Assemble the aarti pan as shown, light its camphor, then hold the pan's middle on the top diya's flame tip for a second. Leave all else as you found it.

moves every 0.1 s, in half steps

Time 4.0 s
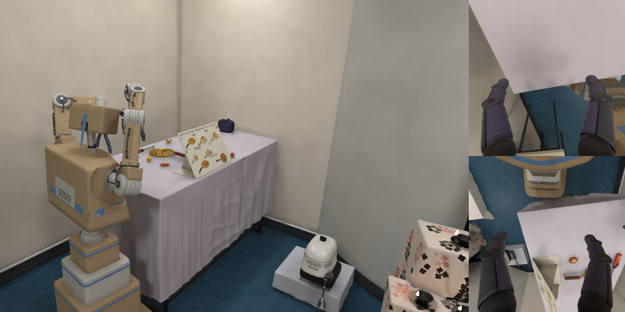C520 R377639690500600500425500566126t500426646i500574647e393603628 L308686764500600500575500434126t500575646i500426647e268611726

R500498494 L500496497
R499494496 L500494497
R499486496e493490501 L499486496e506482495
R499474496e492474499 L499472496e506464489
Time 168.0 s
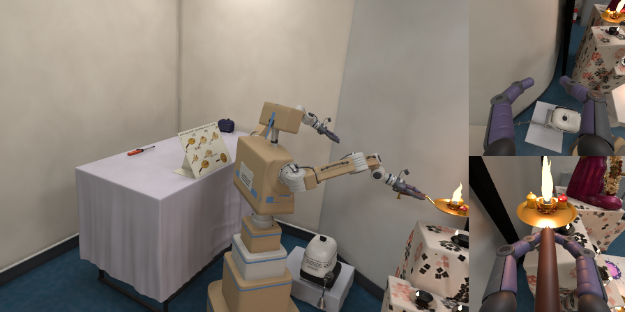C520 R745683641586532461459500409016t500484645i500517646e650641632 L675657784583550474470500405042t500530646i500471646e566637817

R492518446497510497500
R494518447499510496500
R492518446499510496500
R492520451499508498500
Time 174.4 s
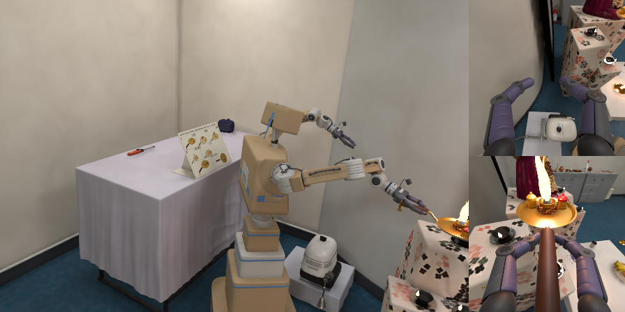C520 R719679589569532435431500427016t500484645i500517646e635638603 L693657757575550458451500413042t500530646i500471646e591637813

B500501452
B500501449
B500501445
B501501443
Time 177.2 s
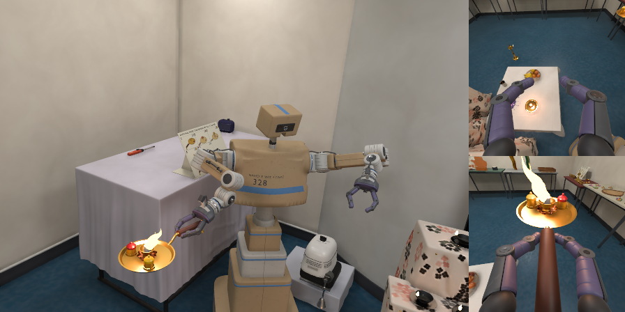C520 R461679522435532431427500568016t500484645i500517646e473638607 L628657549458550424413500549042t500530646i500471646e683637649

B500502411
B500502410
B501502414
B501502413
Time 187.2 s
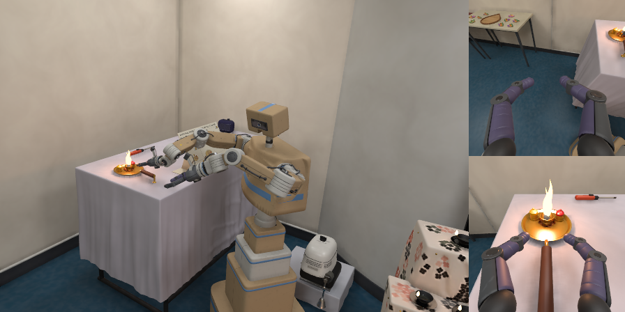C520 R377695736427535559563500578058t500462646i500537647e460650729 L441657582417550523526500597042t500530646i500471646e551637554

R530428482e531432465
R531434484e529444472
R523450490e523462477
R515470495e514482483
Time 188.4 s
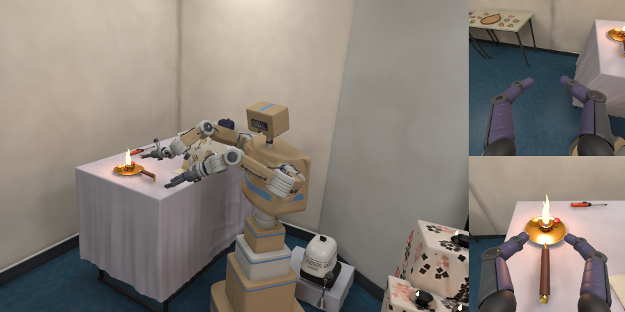C520 R382682732428535559563500577059t500462646i500537647e467635723 L441657582417550523526500597042t500530646i500471646e551637554

hold
hold
hold
hold
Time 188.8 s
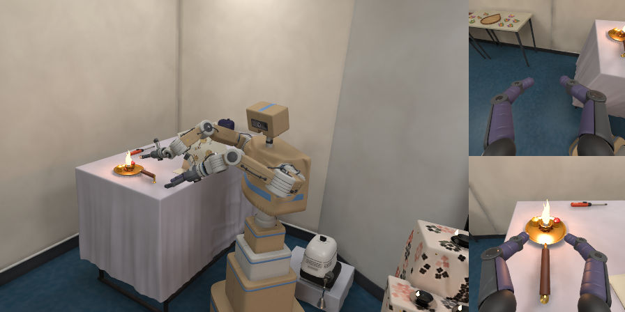C520 R382682732428535559563500577059t500462646i500537647e467635723 L441657582417550523526500597042t500530646i500471646e551637554

hold
hold
hold
hold
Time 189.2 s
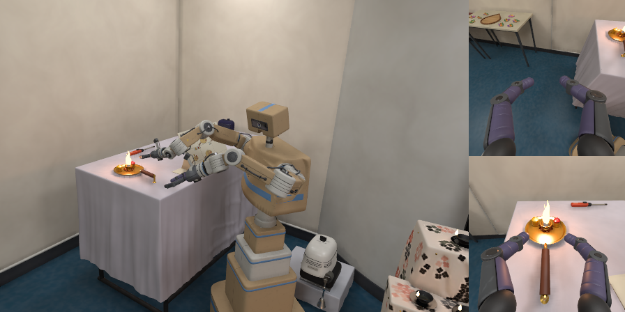C520 R382682732428535559563500577059t500462646i500537647e467635723 L441657582417550523526500597042t500530646i500471646e551637554

hold
hold
hold
hold
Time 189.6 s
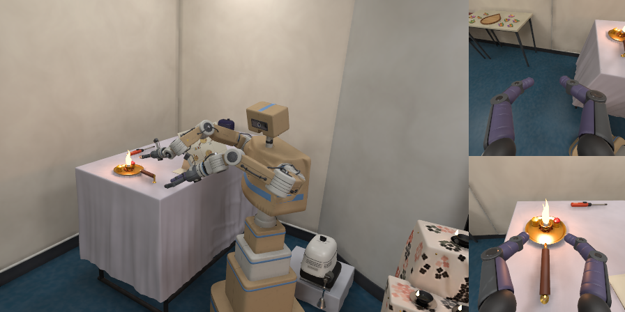C520 R382682732428535559563500577059t500462646i500537647e467635723 L441657582417550523526500597042t500530646i500471646e551637554

hold
hold
hold
hold
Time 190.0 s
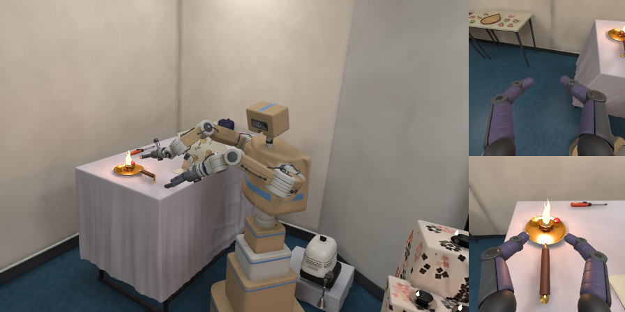C520 R382682732428535559563500577059t500462646i500537647e467635723 L441657582417550523526500597042t500530646i500471646e551637554

done
